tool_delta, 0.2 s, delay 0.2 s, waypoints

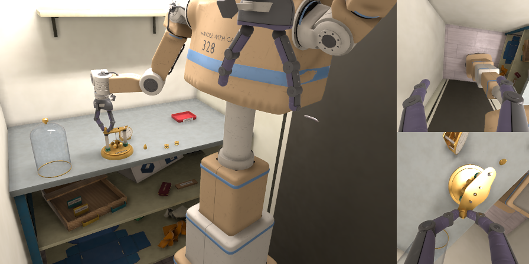R -398 572 1218, 0 100 0, 93 -1 -38, 11, tips 0 -14 146, 0 14 146. L 98 138 465, 0 100 0, -64 0 76, 126, tips 0 75 146, 0 -74 147. Base. Camera 1507, 2 43 90, 100 -4 0

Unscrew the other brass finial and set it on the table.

R500501499500500420489t500515494i500477489 L500500500500500500500 B500499501
